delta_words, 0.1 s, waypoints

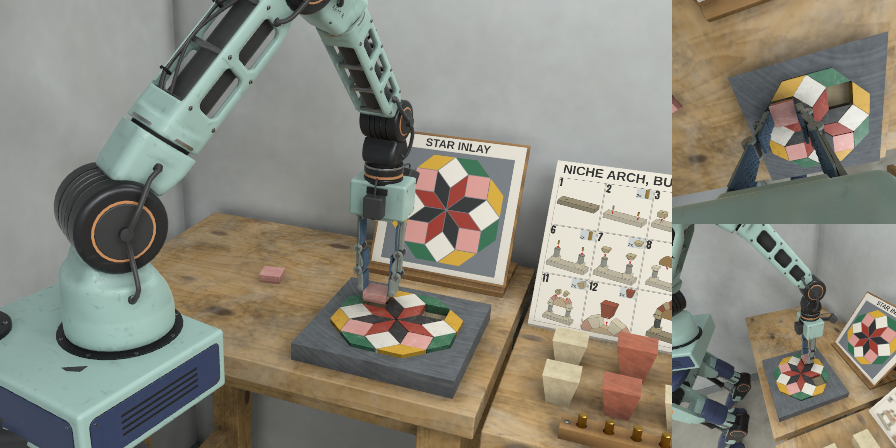R 84 576 1184, 0 100 0, 93 0 -38, 40. Base. Camera 652, 1 37 93, 100 -2 0

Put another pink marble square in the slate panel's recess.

R left 1 down 4 away 1 tipaway 0 close 3 B500500500
